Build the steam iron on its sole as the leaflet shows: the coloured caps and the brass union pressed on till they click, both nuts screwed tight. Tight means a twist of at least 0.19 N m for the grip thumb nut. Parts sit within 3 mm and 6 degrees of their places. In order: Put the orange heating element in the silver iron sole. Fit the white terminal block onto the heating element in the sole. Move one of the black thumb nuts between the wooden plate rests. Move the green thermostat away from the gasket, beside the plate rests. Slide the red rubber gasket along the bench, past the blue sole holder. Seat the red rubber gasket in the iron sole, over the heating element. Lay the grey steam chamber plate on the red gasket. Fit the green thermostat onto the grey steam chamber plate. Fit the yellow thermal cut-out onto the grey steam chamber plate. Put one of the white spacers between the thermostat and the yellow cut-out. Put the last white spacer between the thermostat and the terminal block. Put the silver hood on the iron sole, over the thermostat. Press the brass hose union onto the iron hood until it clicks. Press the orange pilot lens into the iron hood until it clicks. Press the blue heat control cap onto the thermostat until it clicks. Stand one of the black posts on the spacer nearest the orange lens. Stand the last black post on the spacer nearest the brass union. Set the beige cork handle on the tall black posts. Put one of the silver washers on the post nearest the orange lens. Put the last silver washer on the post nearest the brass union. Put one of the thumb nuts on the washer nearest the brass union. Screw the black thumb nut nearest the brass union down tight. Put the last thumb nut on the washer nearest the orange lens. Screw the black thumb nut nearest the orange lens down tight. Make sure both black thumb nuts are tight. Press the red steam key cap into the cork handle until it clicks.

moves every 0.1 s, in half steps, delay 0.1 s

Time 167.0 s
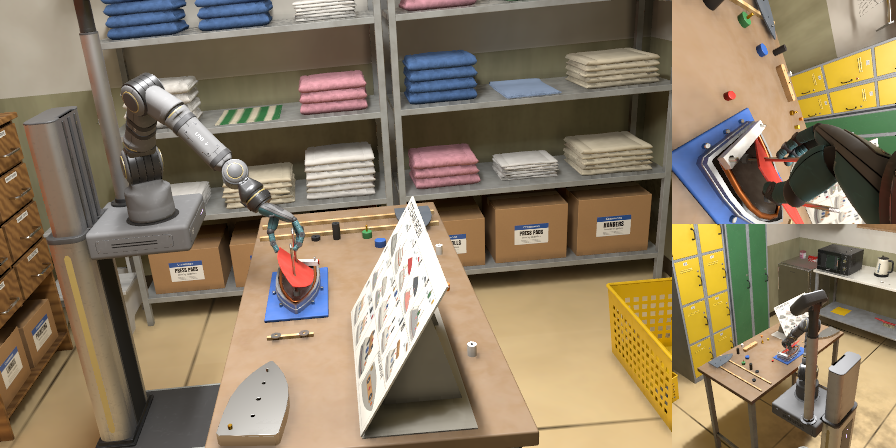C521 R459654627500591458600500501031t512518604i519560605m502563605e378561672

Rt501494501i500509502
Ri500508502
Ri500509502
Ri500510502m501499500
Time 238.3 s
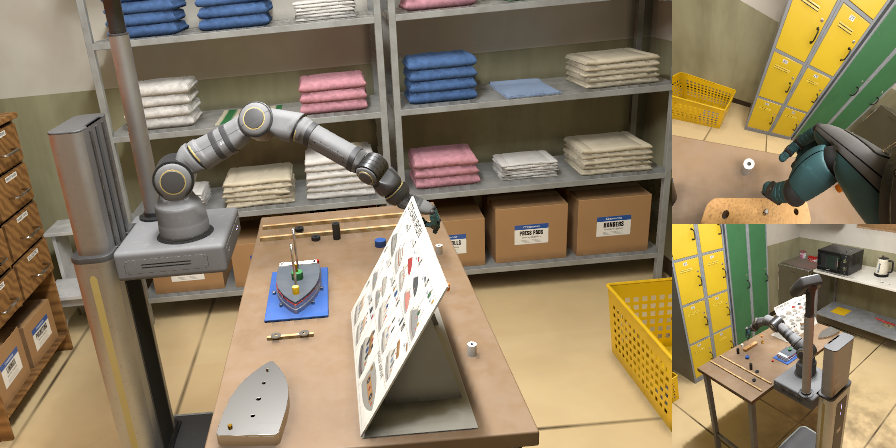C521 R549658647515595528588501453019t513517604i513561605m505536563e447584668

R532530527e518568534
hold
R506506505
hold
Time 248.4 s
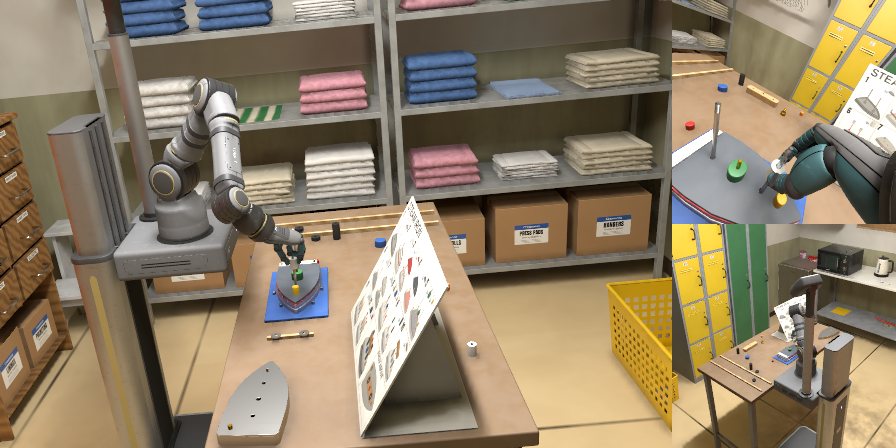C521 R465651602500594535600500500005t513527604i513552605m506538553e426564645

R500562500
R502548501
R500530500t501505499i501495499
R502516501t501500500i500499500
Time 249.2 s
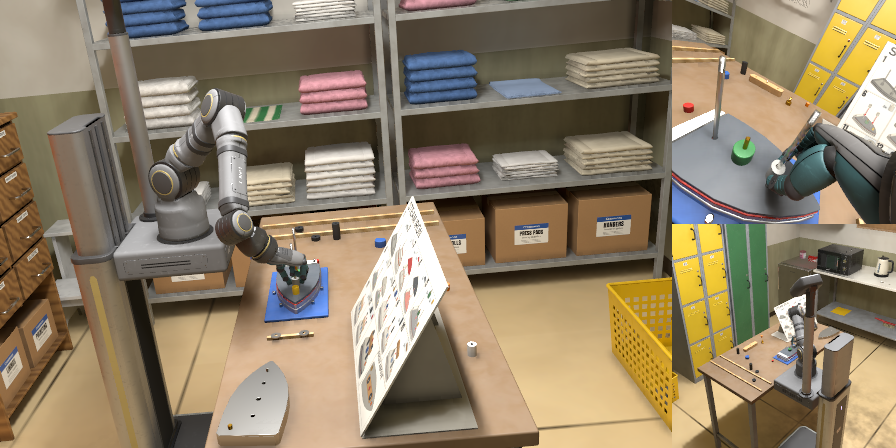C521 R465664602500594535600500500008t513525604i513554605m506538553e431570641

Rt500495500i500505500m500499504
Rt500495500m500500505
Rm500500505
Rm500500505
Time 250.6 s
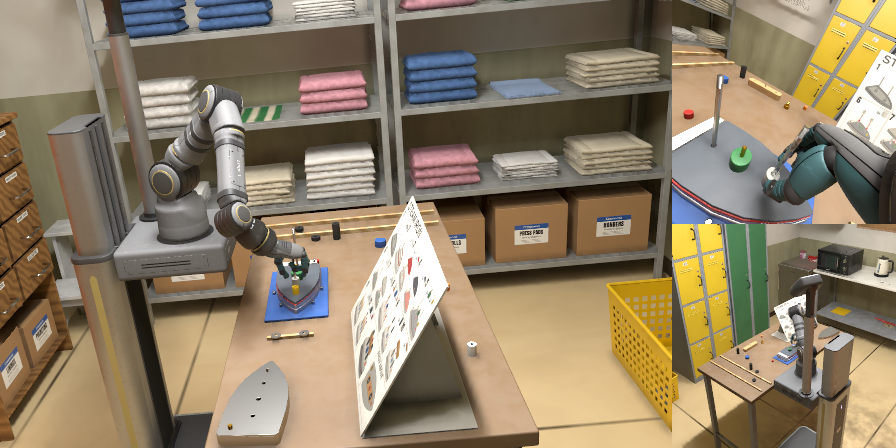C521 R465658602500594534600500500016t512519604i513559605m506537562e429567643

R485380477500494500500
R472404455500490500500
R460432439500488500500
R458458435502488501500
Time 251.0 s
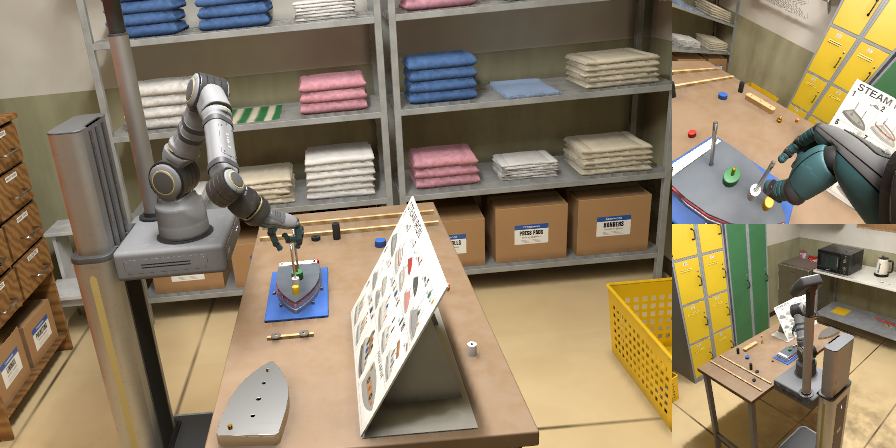C521 R463639599500594534600499503016t512519604i513559605m506537562e422561647

R464476446502490501500
R477488465
hold
hold
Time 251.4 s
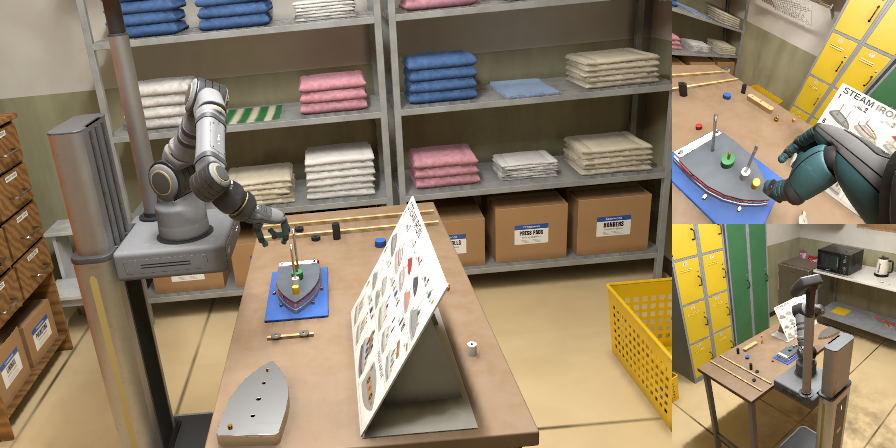C521 R457634590497594534600500508016t512519604i513559605m506537562e423563641

hold
hold
hold
B499498501
B496494503
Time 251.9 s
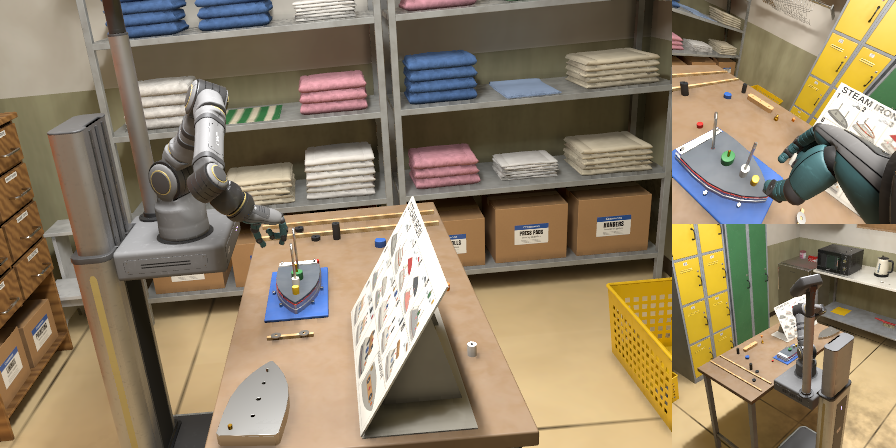C521 R456633589497594534600500509016t512519604i513559605m506537562e423564640

B493490506
B491485508
B488481511
B485477513
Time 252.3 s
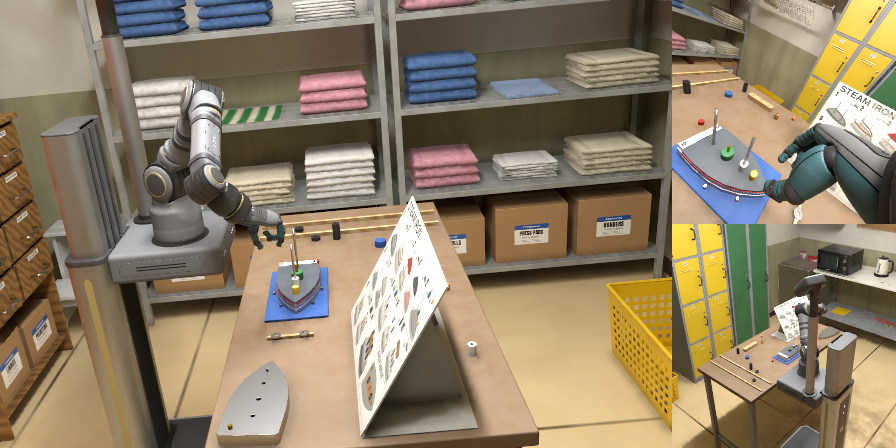C521 R455633586496594534599500511016t512519604i513559605m506537562e420564637

B482473515
B480469517
B478465519
B476462521
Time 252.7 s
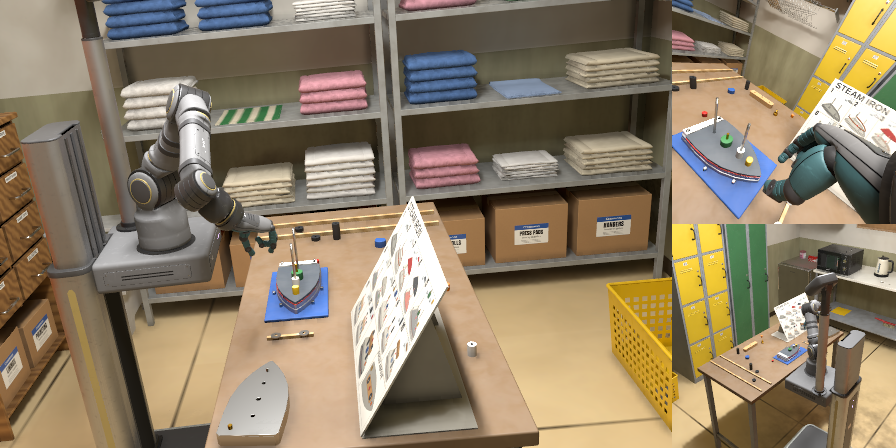C521 R451633577495594534599500515016t512519604i513559605m506537562e415564628

B474458524
B472455526
B470452527
B468449528
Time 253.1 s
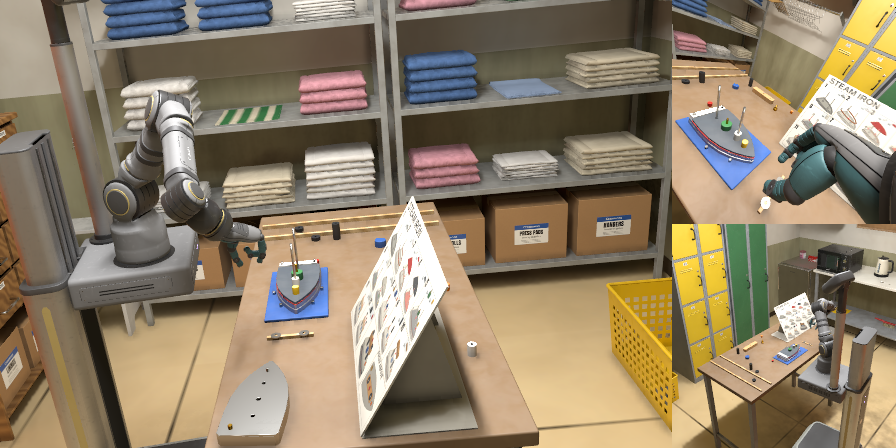C521 R446633565492594534597500522016t512519604i513559605m506537562e406564613

B466446530
B465443531
B464441532
B463440533
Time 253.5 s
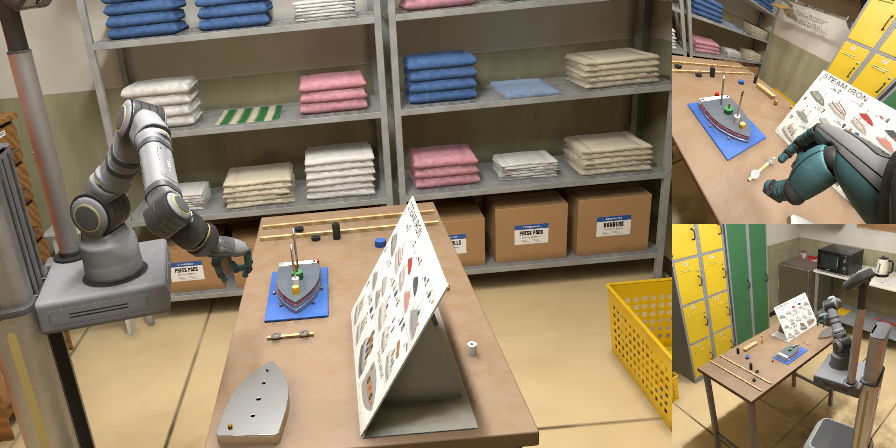C521 R440633548489594533595500531016t512519604i513559605m506537562e397564593

B462439534
B461437535
B461435536
B460435536
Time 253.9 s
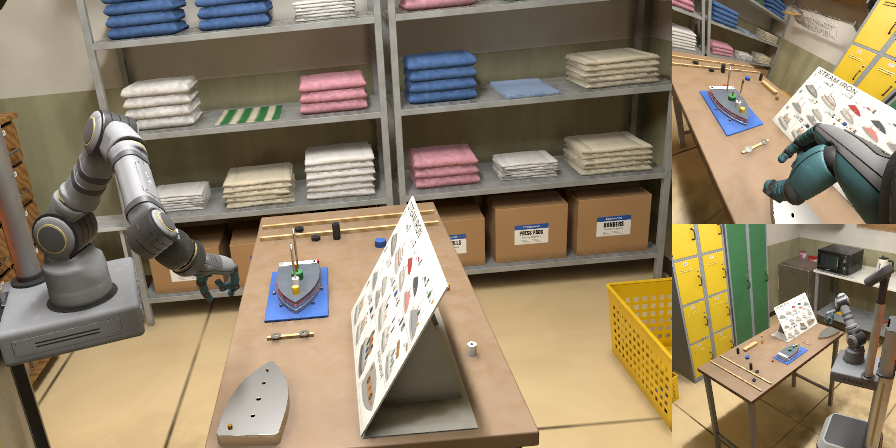C521 R437633531487594532592500539016t512519604i513559605m506537562e389564569

B460435536
B460435536
B460435536
B460435536
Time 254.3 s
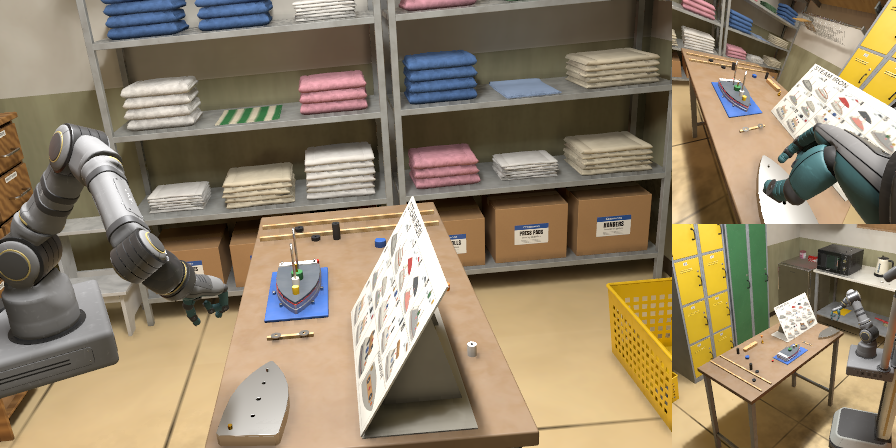C521 R434633508483594530587500550016t512519604i513559605m506537562e383564543

B461436536
B462437535
B462438534
B463440533
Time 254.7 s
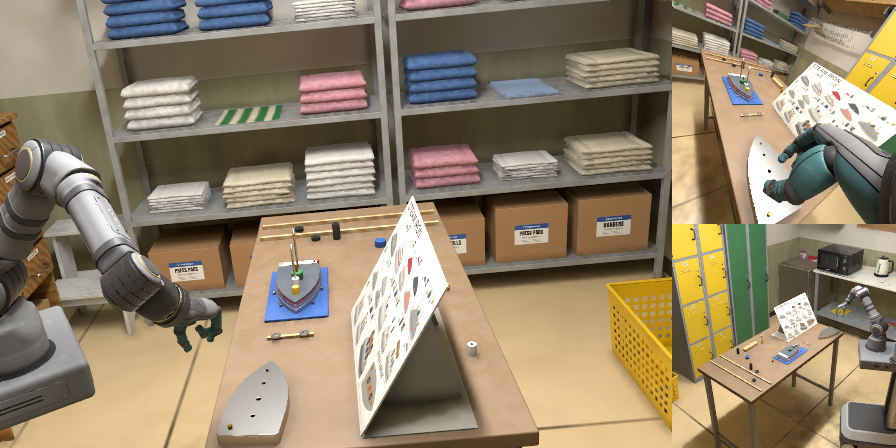C521 R435633487480594528581500559016t512519604i513559605m506537562e380564517

B464443532
B466445530
B467447529
B469449528
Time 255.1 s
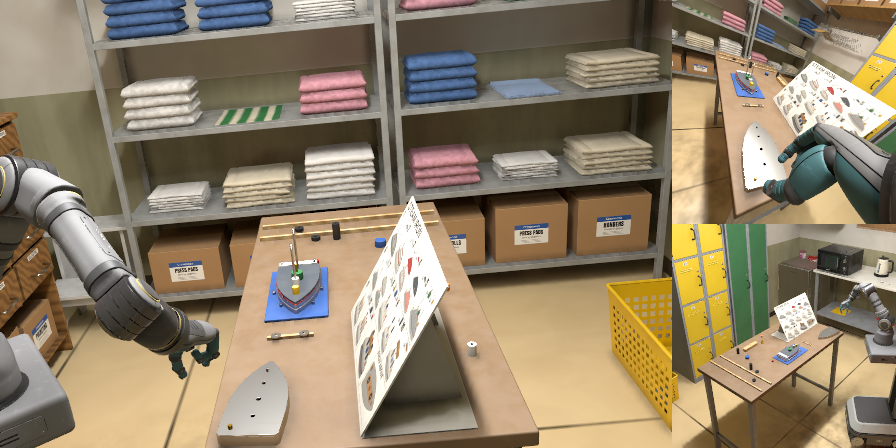C521 R437633469477594526575500566016t512519604i513559605m506537562e379564493

B470452527
B472456525
B474460523
R500500503 B477463520
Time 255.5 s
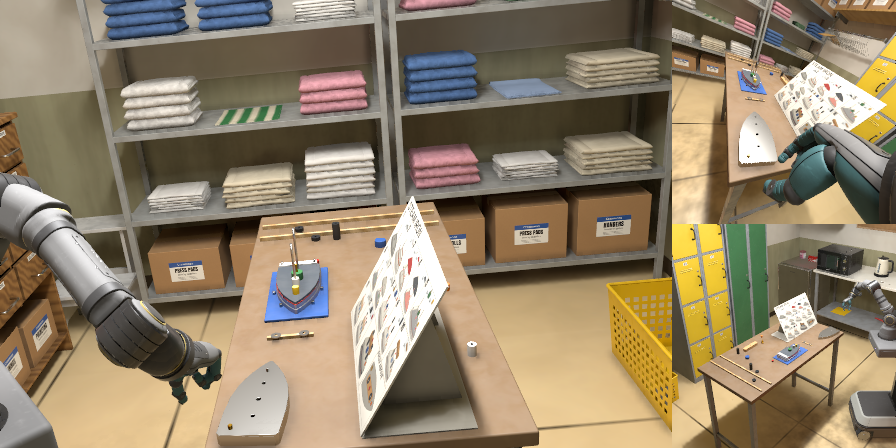C521 R440633454475594524570500572016t512519604i513559605m506537562e380564473

B479466518
B481470517
B483474515
B486479512
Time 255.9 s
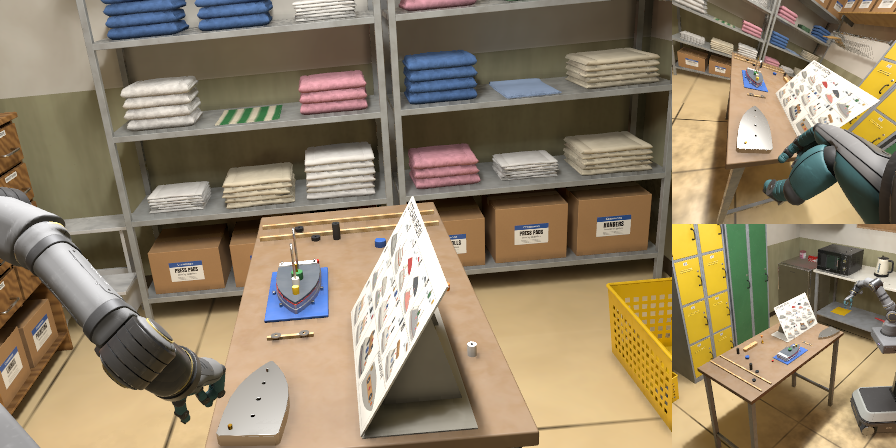C521 R442634444474594523566500575016t512519604i513559605m506537562e382564459

B489483509
B492487507
B494491505
hold
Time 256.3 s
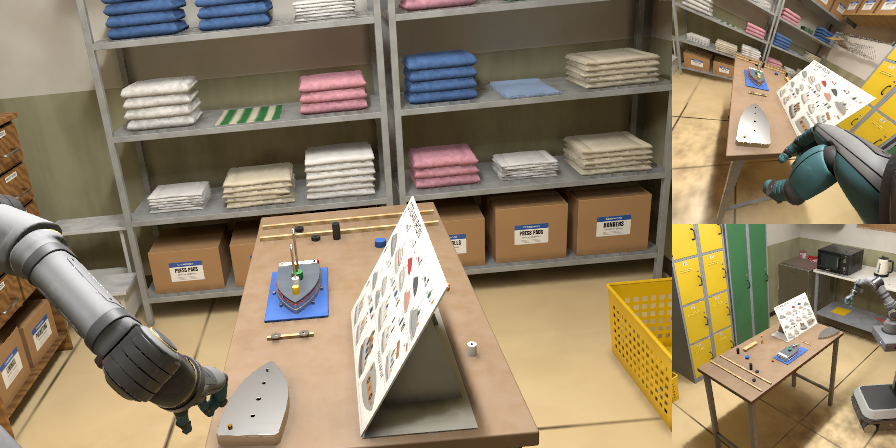C521 R444634439473594522564500577016t512519604i513559605m506537562e384564452

B499497502
B501494504
B502489506
B502483509
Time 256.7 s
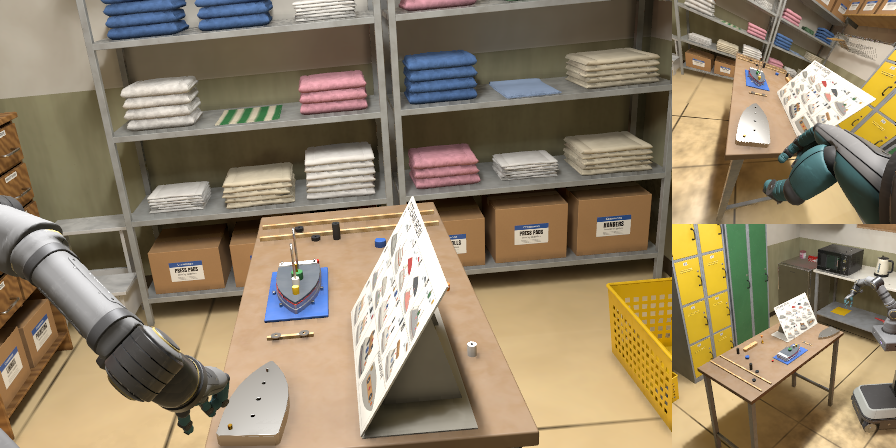C521 R444633439473594522563500578016t512519604i513559605m506537562e384564450

B503477513
B504471516
B505466519
B505460522
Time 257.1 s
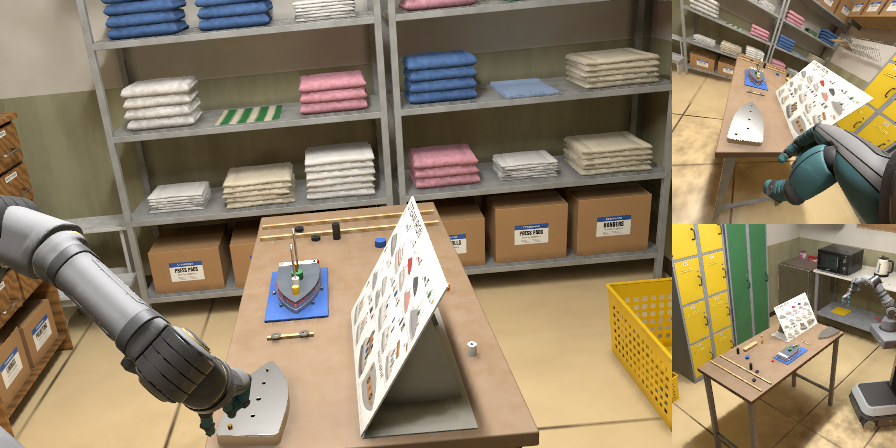C521 R453634437472594521560500580016t512519604i513559605m506537562e391564447

B506455525
B507451528
B508447530
B508443532
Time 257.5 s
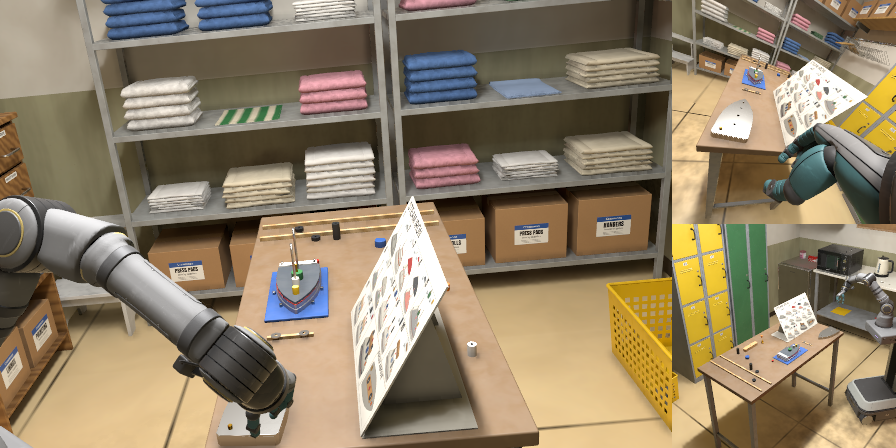C521 R469634435471594518553500585016t512519604i513559605m506537562e406564440

B508439534
B509436537
B510433538
B511431539
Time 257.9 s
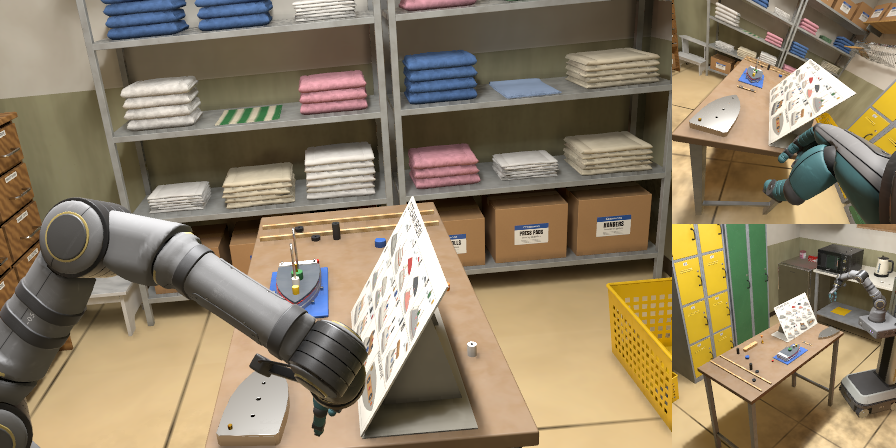C521 R490633434469594515544500590016t512519604i513559605m506537562e426564433

B511428540
B511427541
B511426542
B512425543
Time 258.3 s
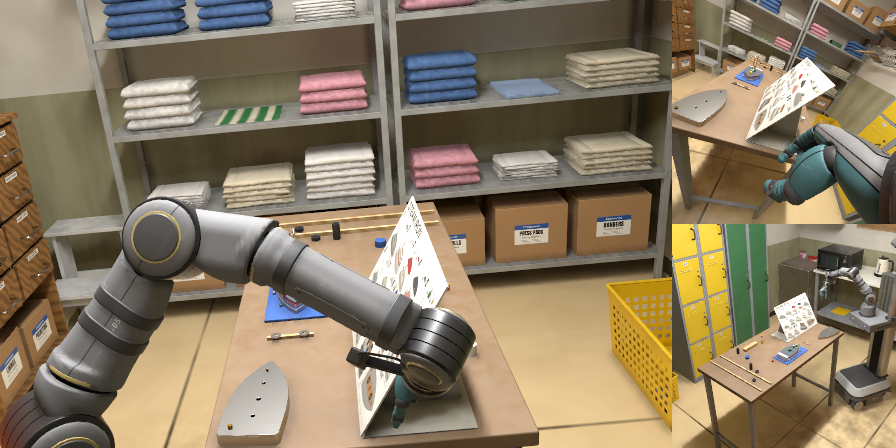C521 R514634435467594512533500594016t512519604i513559605m506537562e450564427

B512425543
B511425542
B511426541
B511427541
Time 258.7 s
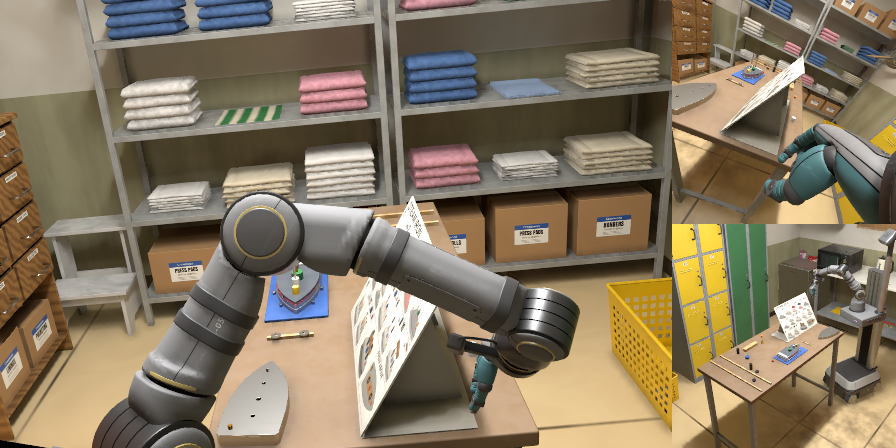C521 R539634440466594507521500598016t512519604i513559605m506537562e477564424

B511429540
B510431539
B510434538
B510437536
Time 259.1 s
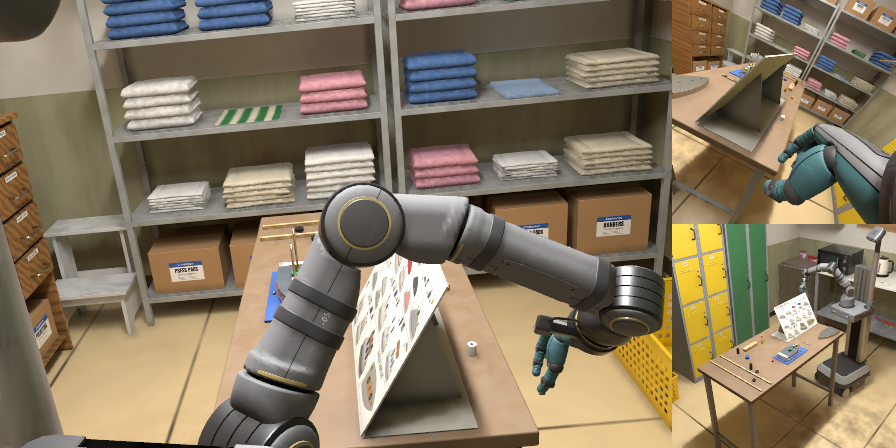C521 R562634448466594503509500600016t512519604i513559605m506537562e503564424

B509440534
B508444532
B507448529
B507452526
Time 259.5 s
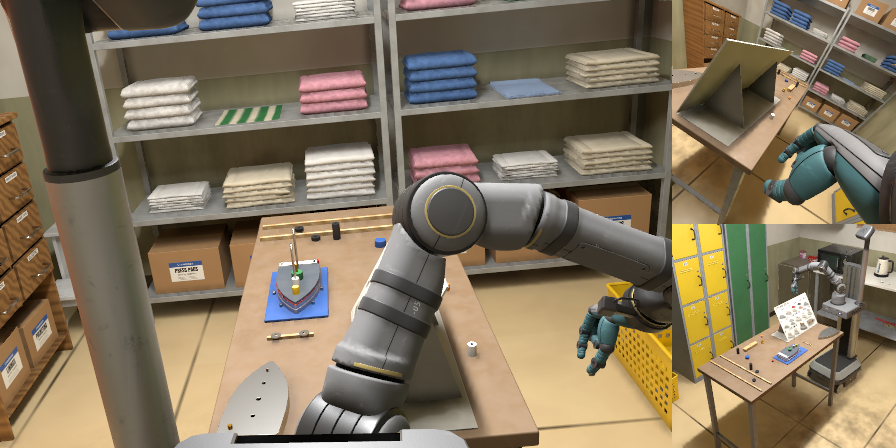C521 R581634456465594500499500600016t512519604i513559605m506537562e524564426

B506456524
B505462522
B504467519
B504473516
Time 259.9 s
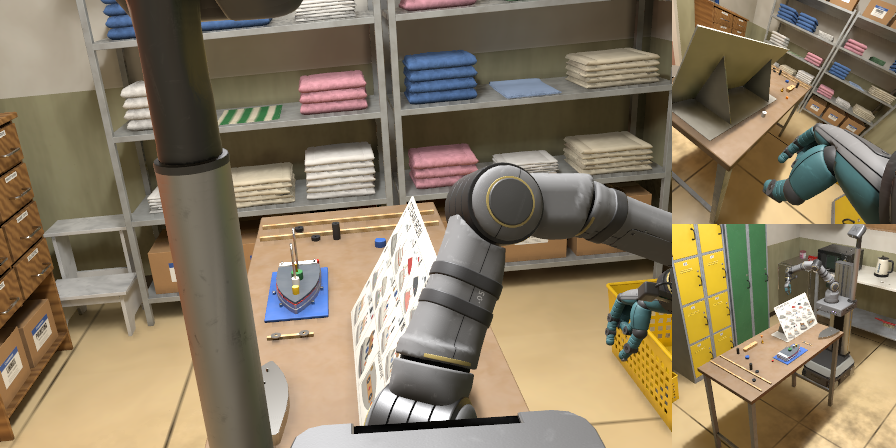C521 R592634462465594498493500600016t512519604i513559605m506537562e540564430

B503478512
B502484509
B501489506
hold
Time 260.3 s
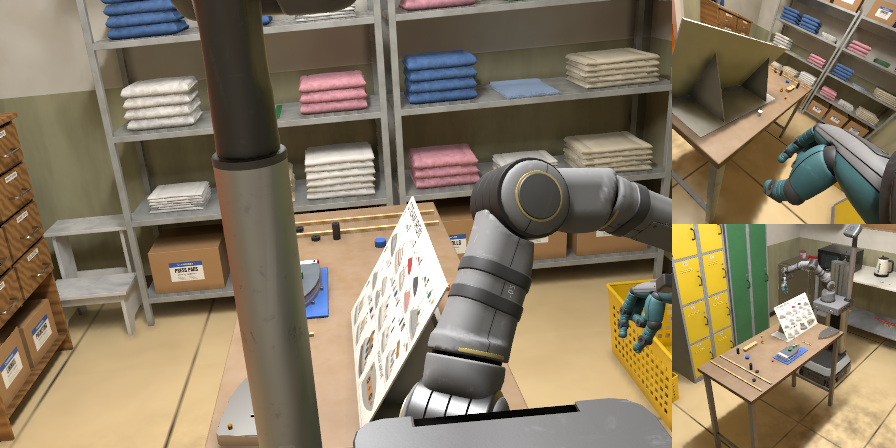C521 R599634467466594496489500599016t512519604i513559605m506537562e548564432

hold
hold
hold
hold
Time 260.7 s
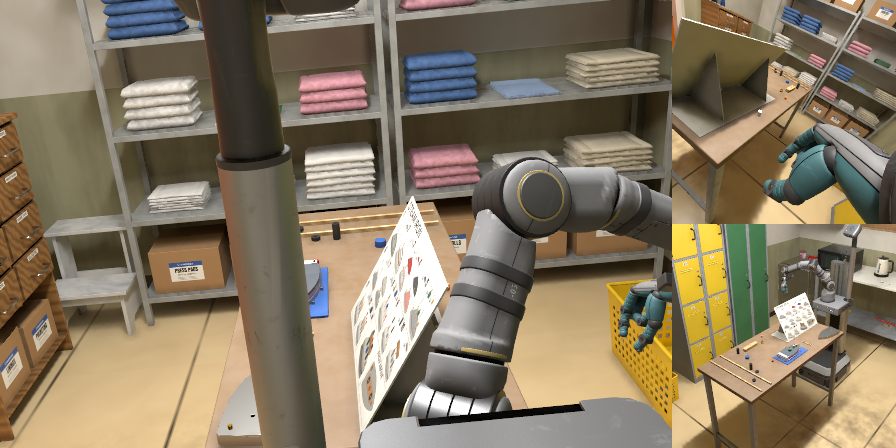C521 R599634467466594496489500599016t512519604i513559605m506537562e549564432

R486508522t500498500i500502500
R470516545500502500500
R449528572500504500500t500498500i500502500
R438536592
R430540601500504500500
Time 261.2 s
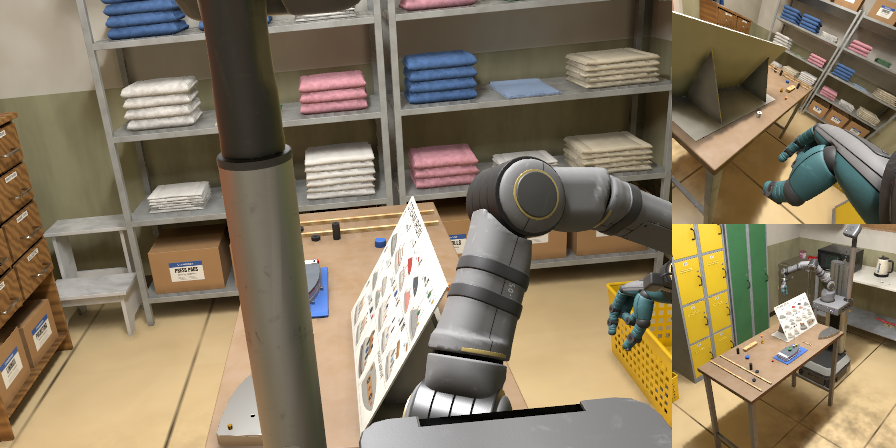C521 R596636472466594496490500599018t512518604i513561605m506537562e546564433

R426542608500504500500
R424544608500506500500
R425544610
R424544608501506498500
